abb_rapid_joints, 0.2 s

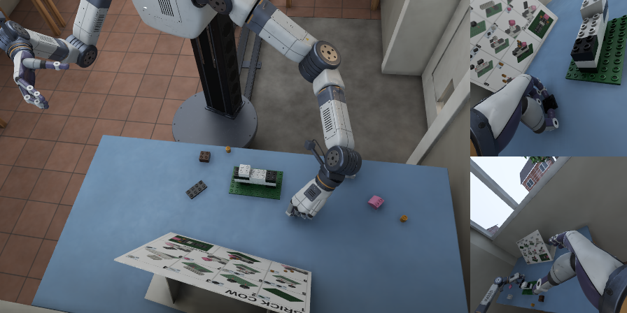R joints 36 18 -8 112 75 -72 60, 538 -48 341, -19 96 -19, 98 19 -3, 96, tips 15 -12 123, 21 106 124, 4 106 125, -13 107 122, -28 104 102. L joints -4 63 14 63 97 -65 -64, 440 645 -2, 4 -2 -100, -91 42 -4, 16, tips 17 -23 107, 18 -65 109, 6 -44 63, -10 -42 57, -22 -42 51. Torso joints 614. Base. Camera 838 742 1002, -40 -31 -86, -48 87 -9
T_ROB_R: MoveAbsJ [35.9,17.7,-7.6,111.7,75.1,-71.9,59.7], vmax, fine, tool0;
T_ROB_R: g_MoveTo 96.0;
T_ROB_R: Set_thumb [14.9,-12.0,123.1];
T_ROB_R: Set_index [21.1,105.6,124.2];
T_ROB_R: Set_middle [3.9,106.3,125.3];
T_ROB_R: Set_ring [-12.6,106.7,121.6];
T_ROB_R: Set_little [-28.1,104.4,102.2];
T_ROB_L: MoveAbsJ [-4.2,62.8,14.0,62.9,96.8,-65.0,-64.4], vmax, fine, tool0;
T_ROB_L: g_MoveTo 16.4;
T_ROB_L: Set_thumb [17.3,-23.4,107.4];
T_ROB_L: Set_index [17.7,-65.1,108.6];
T_ROB_L: Set_middle [6.4,-44.3,63.1];
T_ROB_L: Set_ring [-10.3,-41.8,56.7];
T_ROB_L: Set_little [-21.8,-41.7,50.9];
Set_torso [614.4];
Set_base [0.0,0.0,0.0];

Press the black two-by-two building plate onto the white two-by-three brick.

T_ROB_R: MoveAbsJ [35.9,17.7,-7.6,111.6,75.1,-71.8,59.7], vmax, fine, tool0;
T_ROB_L: MoveAbsJ [-3.9,62.6,13.8,62.7,96.8,-64.9,-64.6], vmax, fine, tool0;
T_ROB_L: g_MoveTo 1.7;
T_ROB_L: Set_thumb [17.1,-28.5,104.4];
T_ROB_L: Set_index [19.6,-53.9,103.0];
T_ROB_L: Set_middle [6.4,-44.7,62.7];
T_ROB_L: Set_ring [-10.3,-42.3,56.3];
T_ROB_L: Set_little [-21.4,-41.7,50.7];
Set_base [-0.1,0.0,0.0];
